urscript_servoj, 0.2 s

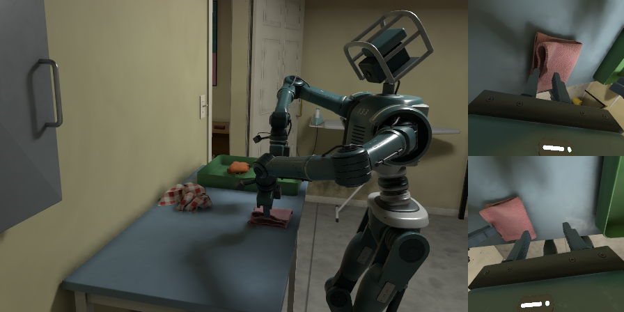R joints 110 22 -113 110 -77 63 -90, 395 -28 121, 2 12 -99, -16 -98 -13, 65. L joints 82 55 -97 105 -73 60 -148, 425 156 58, -7 -49 -87, -15 -86 49, 26. Torso joints 460. Base. Camera 459 1408 561, 6 -97 -25, -100 -7 2
servoj([1.9163, 0.3919, -1.9799, 1.9145, -1.3441, 1.0914, -1.5664]) # right
rq_move(105) # right
servoj([1.4240, 0.9641, -1.6915, 1.8311, -1.2776, 1.0405, -2.5849]) # left
rq_move(194) # left
set_torso([0.460])
set_base([0.000, 0.000, 0.0000])

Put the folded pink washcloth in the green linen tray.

servoj([1.8849, 0.2698, -1.9656, 1.8151, -1.3371, 1.1111, -1.5395]) # right
rq_move(91) # right
servoj([1.4905, 1.0157, -1.6549, 1.8446, -1.2410, 1.1465, -2.5890]) # left
